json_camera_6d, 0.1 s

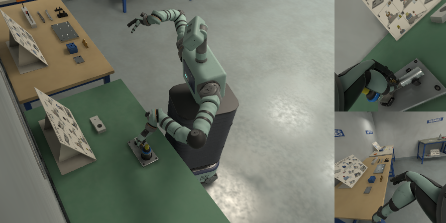R -239 -540 1933, -76 61 20, -32 -63 71, 81, tips 13 -10 103, 18 89 104, 3 90 105. L -141 183 1656, -7 67 74, 70 -50 51, 5, tips 13 -30 104, 19 -48 105, 4 -48 105. Base. Camera 2235, 8 -67 -74
{"right": {"position": [-0.239, -0.540, 1.933], "rotation": [-0.562, -0.476, -0.676, -0.318, -0.630, 0.708], "gripper": 0.081, "thumb": [0.013, -0.010, 0.103], "index": [0.018, 0.089, 0.104], "middle": [0.003, 0.090, 0.105]}, "left": {"position": [-0.141, 0.183, 1.656], "rotation": [-0.713, -0.550, 0.434, 0.698, -0.499, 0.514], "gripper": 0.005, "thumb": [0.013, -0.030, 0.104], "index": [0.019, -0.048, 0.105], "middle": [0.004, -0.048, 0.105]}, "base": [0.000, 0.000, 0.000]}

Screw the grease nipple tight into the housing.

{"right": {"position": [-0.238, -0.540, 1.932], "rotation": [-0.562, -0.475, -0.677, -0.318, -0.632, 0.707], "gripper": 0.081, "thumb": [0.013, -0.010, 0.103], "index": [0.018, 0.089, 0.104], "middle": [0.003, 0.090, 0.105]}, "left": {"position": [-0.141, 0.184, 1.656], "rotation": [-0.335, -0.716, 0.612, 0.939, -0.203, 0.276], "gripper": 0.000, "thumb": [0.014, -0.048, 0.097], "index": [0.018, -0.039, 0.101], "middle": [0.004, -0.040, 0.101]}, "base": [0.000, 0.000, -0.001]}
